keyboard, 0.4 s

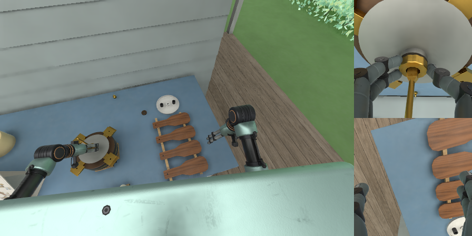R 238 671 266, 0 100 0, -99 0 -10, 126, tips 0 -75 146, 12 74 147, -12 74 147. L -476 749 246, 5 91 41, -100 6 -3, 33, tips 0 27 145, 12 -22 145, -12 -24 146. Base. Camera 917, 0 87 50, 100 0 0

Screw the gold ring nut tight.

L> a2 s1 e33 x15
